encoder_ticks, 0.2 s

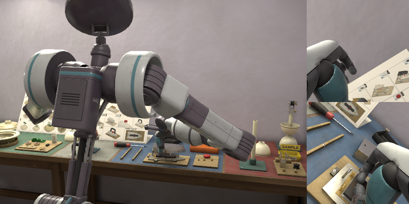R joints 63 41 -67 115 30 -69 47, 628 -52 36, -2 -1 -100, 93 37 -2, 0, tips 24 46 133, 27 71 135, 9 54 89. L joints 68 44 -32 106 26 -76 40, 845 300 343, 36 5 -93, -93 -10 -36, 39, tips 22 -17 145, 22 -99 147, 9 -54 92. Torso joints 505. Base. Camera -988 -625 677, 92 35 -20, 35 -93 0
2763,2518,1289,3359,2386,1267,2585,0,24,46,133,27,71,135,9,54,89,2822,2544,1681,3252,2343,1179,2504,39,22,-17,145,22,-99,147,9,-54,92,505,0,0,2048

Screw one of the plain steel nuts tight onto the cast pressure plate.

2719,2444,1315,3369,2223,1042,2851,0,24,46,132,28,71,135,9,54,90,2822,2544,1680,3251,2343,1180,2504,39,22,-18,146,22,-98,147,9,-54,92,505,0,0,2048
